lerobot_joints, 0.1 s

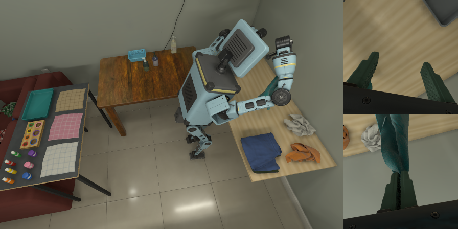R joints 139 19 -65 87 88 -115 68, 473 -84 1376, 51 0 -86, 0 100 0, 3. L joints 116 48 -68 103 102 -115 4, 455 263 1171, 0 0 -100, 81 59 0, 68. Torso joints 464. Base. Camera -367 -883 2207, 5 55 -83, 99 -15 -4
{"right_j1.pos": 139.2, "right_j2.pos": 18.6, "right_j3.pos": -64.6, "right_j4.pos": 87.3, "right_j5.pos": 88.3, "right_j6.pos": -114.9, "right_j7.pos": 68.2, "right_grip.pos": 3, "left_j1.pos": 116.2, "left_j2.pos": 48.3, "left_j3.pos": -68.0, "left_j4.pos": 103.1, "left_j5.pos": 101.6, "left_j6.pos": -115.0, "left_j7.pos": 4.2, "left_grip.pos": 62, "t1.pos": 464.5, "forward.pos": 0.0, "left.pos": 0.0, "turn_left.pos": 0.0}

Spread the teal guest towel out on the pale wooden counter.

{"right_j1.pos": 139.3, "right_j2.pos": 18.8, "right_j3.pos": -64.5, "right_j4.pos": 87.7, "right_j5.pos": 88.4, "right_j6.pos": -115.0, "right_j7.pos": 68.5, "right_grip.pos": 0, "left_j1.pos": 116.2, "left_j2.pos": 48.4, "left_j3.pos": -68.0, "left_j4.pos": 103.5, "left_j5.pos": 101.7, "left_j6.pos": -115.0, "left_j7.pos": 4.5, "left_grip.pos": 62, "t1.pos": 464.5, "forward.pos": 4.2, "left.pos": 1.1, "turn_left.pos": 0.0}
